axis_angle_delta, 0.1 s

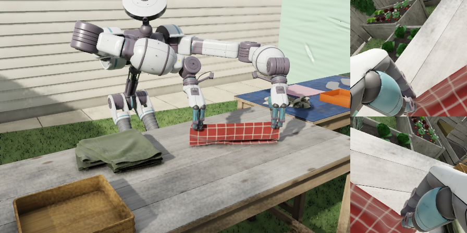R 783 -82 907, -3 1 -100, 89 -44 -3, 0, tips 19 49 155, 30 64 155, 6 63 156. L 946 205 905, -3 1 -100, -84 54 3, 0, tips 20 -47 154, 29 -65 155, 7 -62 155. Base. Camera 1803 -798 1383, -81 48 -33, 52 86 -2

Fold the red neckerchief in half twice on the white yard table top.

right position: 2.0 -1.1 -2.5; rotation: -0.33 -0.85 0.41 1.2; thumb: 0.6 3.6 -1.5; index: -0.1 -2.0 -1.0; middle: 0.1 -1.3 -0.6
left position: 2.0 -1.1 -2.4; rotation: -0.36 -0.93 0.00 1.1; thumb: 0.5 -3.5 -1.5; index: 0.0 2.1 -1.0; middle: -0.1 1.2 -0.6
base: 0.0 0.0 0.0
